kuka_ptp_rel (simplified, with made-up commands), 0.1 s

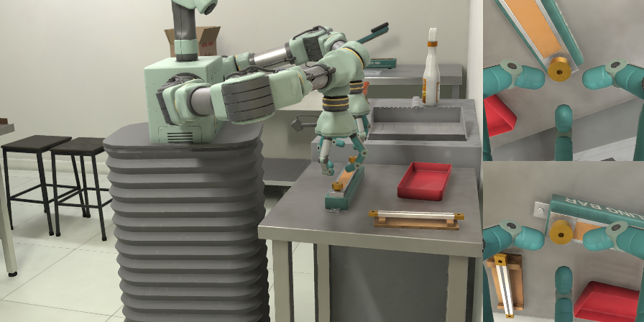R joints 105 59 -96 117 -118 114 139, 425 -300 87, 0 0 -100, 49 87 0, 39, tips 0 -28 133, 24 14 132, -24 14 132. L joints 106 3 -99 85 -105 100 -143, 477 -64 87, 0 0 -100, -98 20 0, 39, tips 0 27 132, 24 -13 133, -24 -13 133. Torso joints 356. Base. Camera 377 -1649 483, -12 96 -26, 99 11 -5

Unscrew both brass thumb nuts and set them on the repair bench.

R: PTP_REL {A1 -1.29, A2 0.15, A3 0.57, A4 0.03, A5 -0.61, A6 -0.30, A7 4.85}
R: GRIP(39.7)
L: PTP_REL {A1 -0.65, A2 -0.15, A3 -0.34, A4 -0.08, A5 -0.40, A6 -0.48, A7 -3.53}
L: GRIP(39.4)
